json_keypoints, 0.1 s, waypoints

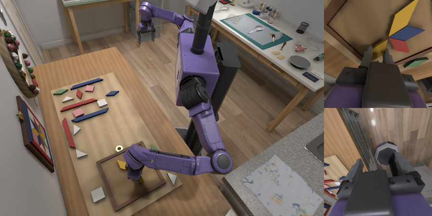R 330 -390 187, 0 0 -100, -88 -47 0, 94. L 302 512 49, 0 0 -100, -23 -97 0, 33. Base. Camera 247 828 934, -4 -64 -77, -100 -2 7
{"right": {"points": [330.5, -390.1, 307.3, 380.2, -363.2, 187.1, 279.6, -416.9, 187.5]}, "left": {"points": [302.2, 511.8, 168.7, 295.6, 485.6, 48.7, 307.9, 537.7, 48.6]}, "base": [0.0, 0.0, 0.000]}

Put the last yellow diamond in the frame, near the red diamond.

{"right": {"points": [330.4, -390.9, 307.9, 380.5, -363.7, 187.8, 280.1, -417.7, 187.9]}, "left": {"points": [300.2, 509.9, 154.7, 294.6, 488.5, 34.7, 305.0, 530.7, 34.6]}}
